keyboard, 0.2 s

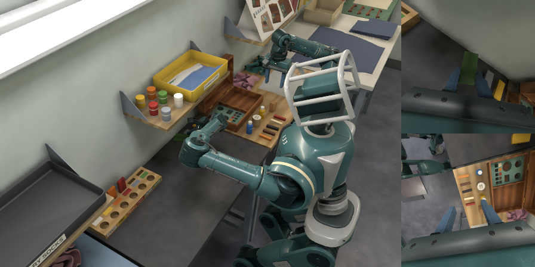R 325 876 1383, 0 100 1, -85 0 53, 58. L -50 1065 1232, -60 71 37, 27 -26 93, 35. Base. Camera 1958, 0 65 76, 100 0 0

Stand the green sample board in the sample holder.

L> a4 r5 s11 i4 q6 l3 x11
